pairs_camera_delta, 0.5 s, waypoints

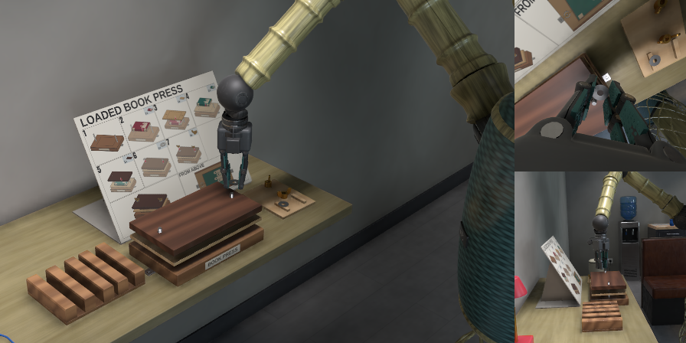R -57 16 2041, -2 87 49, 100 5 -5, 23. Camera 1139, 3 -87 -49

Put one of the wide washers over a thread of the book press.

position x=-5 y=+18 z=-23 grip=-23
